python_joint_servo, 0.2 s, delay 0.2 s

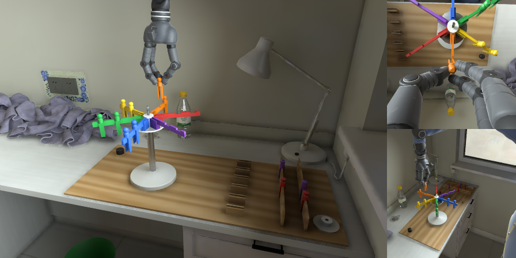R joints 110 40 -118 98 -73 16 60, 789 -276 337, -6 4 -100, 7 100 4, 1, tips 0 -14 176, 15 15 178, -15 4 175. Torso joints 850. Base. Camera -56 -614 558, 88 24 -41, 25 -97 -1
arm.servo_j([1.913, 0.701, -2.061, 1.709, -1.273, 0.284, 1.045])
arm.gripper.move(0.001)
arm.move_thumb(0.000, -0.014, 0.176)
arm.move_index(0.015, 0.015, 0.178)
arm.move_middle(-0.015, 0.004, 0.175)
torso.move(0.850)
base.move(0.000, 0.000, 0.000)

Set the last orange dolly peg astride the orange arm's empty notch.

arm.servo_j([1.889, 0.698, -2.062, 1.706, -1.251, 0.272, 1.059])
arm.gripper.move(0.000)
arm.move_thumb(0.000, -0.008, 0.174)
arm.move_index(0.015, 0.004, 0.174)
arm.move_middle(-0.015, 0.005, 0.175)
